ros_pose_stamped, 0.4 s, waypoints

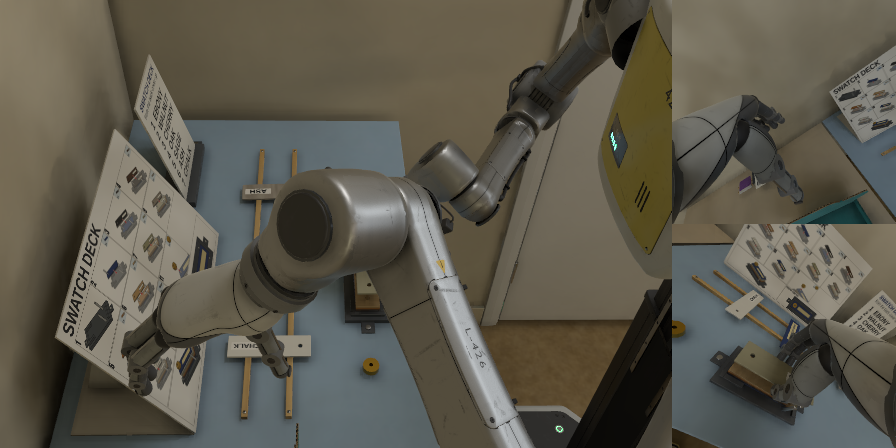R 430 -170 75, 3 0 -100, 100 0 3, 38, tips 14 23 134, 26 77 135, 7 77 135, -11 47 60. L 617 301 479, 0 0 -100, -100 0 0, 104, tips 9 10 133, 25 -112 135, 6 -113 135, -11 -113 131. Base. Camera 527 689 1076, -3 -69 -73, -100 2 2
right_pose: {position: {x: 0.4303, y: -0.1705, z: 0.0754}, orientation: {x: 0.707, y: 0.707, z: 0.008, w: 0.011}}
right_gripper: {position: 0.0377}
right_thumb: {thumb_x: 0.0141, thumb_y: 0.0234, thumb_z: 0.1337}
right_index: {index_x: 0.0257, index_y: 0.0770, index_z: 0.1354}
right_middle: {middle_x: 0.0068, middle_y: 0.0775, middle_z: 0.1351}
right_ring: {ring_x: -0.0108, ring_y: 0.0470, ring_z: 0.0602}
left_pose: {position: {x: 0.6174, y: 0.3005, z: 0.4785}, orientation: {x: 0.707, y: -0.707, z: 0.000, w: 0.001}}
left_gripper: {position: 0.1037}
left_thumb: {thumb_x: 0.0088, thumb_y: 0.0100, thumb_z: 0.1331}
left_index: {index_x: 0.0249, index_y: -0.1124, index_z: 0.1349}
left_middle: {middle_x: 0.0065, middle_y: -0.1126, middle_z: 0.1353}
left_ring: {ring_x: -0.0113, ring_y: -0.1133, ring_z: 0.1313}
base: {forward: 0.0000, left: 0.0000, turn_left: 0.000}

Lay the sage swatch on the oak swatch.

right_pose: {position: {x: 0.4301, y: -0.1719, z: 0.0718}, orientation: {x: 0.707, y: 0.707, z: 0.011, w: 0.009}}
right_gripper: {position: 0.0227}
right_thumb: {thumb_x: 0.0121, thumb_y: 0.0344, thumb_z: 0.1317}
right_index: {index_x: 0.0250, index_y: 0.0712, index_z: 0.1344}
right_middle: {middle_x: 0.0064, middle_y: 0.0735, middle_z: 0.1338}
right_ring: {ring_x: -0.0108, ring_y: 0.0464, ring_z: 0.0603}
left_pose: {position: {x: 0.6174, y: 0.3003, z: 0.4786}, orientation: {x: 0.707, y: -0.707, z: 0.000, w: 0.001}}
